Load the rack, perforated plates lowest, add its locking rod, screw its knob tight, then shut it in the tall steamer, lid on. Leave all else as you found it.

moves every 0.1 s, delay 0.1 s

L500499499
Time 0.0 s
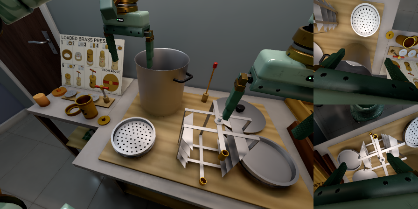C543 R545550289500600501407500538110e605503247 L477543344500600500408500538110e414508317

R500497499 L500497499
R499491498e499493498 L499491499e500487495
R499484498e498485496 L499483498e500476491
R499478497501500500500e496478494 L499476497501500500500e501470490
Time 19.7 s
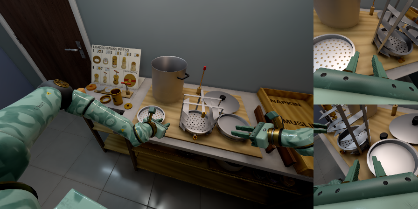C543 R588623340447557563577500564036e621558240 L506629359554553566576502435036e418558326

L490498508497504501500
L497499503
hold
L500499499
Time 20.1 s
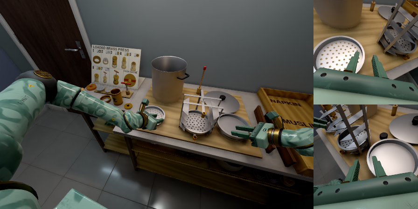C543 R588623340447557563577500564036e621558240 L500628363558557559571500430036e412552326

L501501500
L504508503
L507516506
L508522508
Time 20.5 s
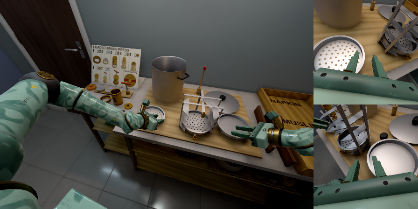C543 R588623340447557563577500564036e621558241 L501631364558557559572500430036e413553326

L508523508
L506520506
L503515503
L502508501
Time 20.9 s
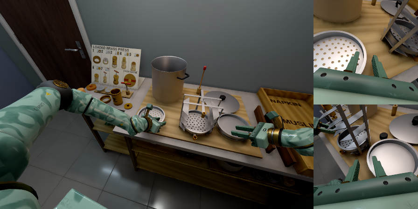C543 R588623340447557563577500564036e621558240 L505640367558557559572500430036e419560326

L500504500500500501464
hold
L500500500
L500500500
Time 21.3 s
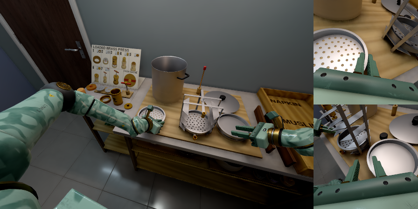C543 R588623340447557563577500564036e621558240 L505642368557557559572500430009e420562326

L500500500
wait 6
L500501500
hold
hold
L500493498
L501485494
L505482481500499500500
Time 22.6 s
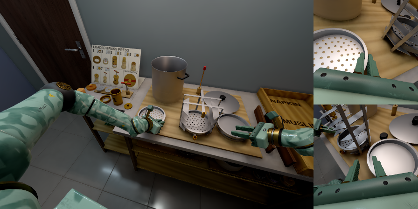C543 R588623340447557563577500564036e621558240 L505641367557558558572500430009e420562326

L508485465
L511488455501498500500
L512490452
L514490451500499499500
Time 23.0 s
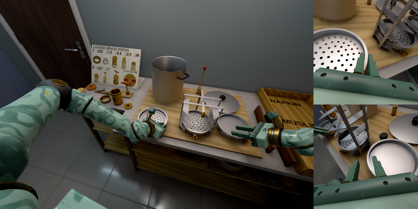C543 R588623340447557563577500564036e621558240 L508635354556558560573500432009e419560326

L516490453500498499500e516515499
L521491455e525518500
L527490458500498500500e532522498
L534491465500498500500e539523496
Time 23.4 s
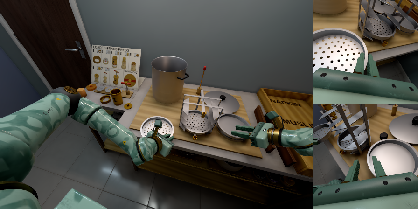C543 R588623340447557563577500564036e621558240 L515631333554557561575500434009e426567326

L540490470501498500500e545521494
L543491475e547518492
L545491480500499500500e547514490
L545492482500498500500e546511487
